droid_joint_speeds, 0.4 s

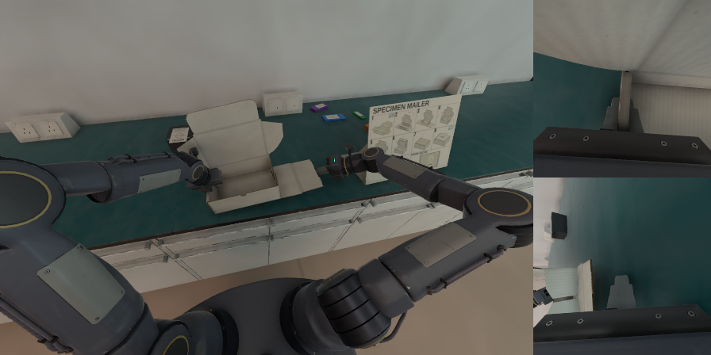R joints 73 44 62 92 -3 49 -16, 517 -318 22, 43 69 -58, -1 -64 -77, 0. L joints -15 28 2 105 -36 30 41, 526 99 23, 41 -14 -90, -2 -99 14, 9. Torso joints 411. Base. Camera 49 -17 572, 65 -13 -75, -20 -98 0

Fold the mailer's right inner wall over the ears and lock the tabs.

[-0.04, -0.16, 0.12, 0.12, 0.04, -0.07, 0.19, 1.00, -0.25, 0.06, -0.16, -0.05, -0.20, 0.16, 0.21, 1.00, 0.000, 0.000, 0.000, 0.000]
